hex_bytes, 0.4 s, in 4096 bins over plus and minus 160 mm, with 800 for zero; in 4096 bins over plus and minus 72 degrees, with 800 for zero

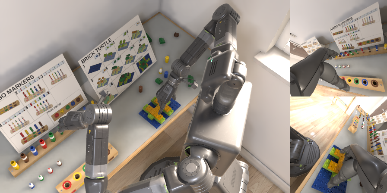R 162 1393 825, 6 100 -1, -68 3 -73, 71, tips 15 -12 123, 15 104 124, 7 43 74, -10 40 66, -22 39 60. L -212 1120 556, 0 100 0, 95 0 -32, 96, tips 15 12 123, 21 -106 124, 4 -106 125, -13 -107 122, -28 -104 102. Base. Camera 1455, 3 85 53, 100 -4 0

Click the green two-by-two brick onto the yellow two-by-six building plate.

7C35A17207E9804A388057FD89680980173F80E8008008008008008008008008007FF7FC802800800800000800800800800800800800800800800800800800800800800800800
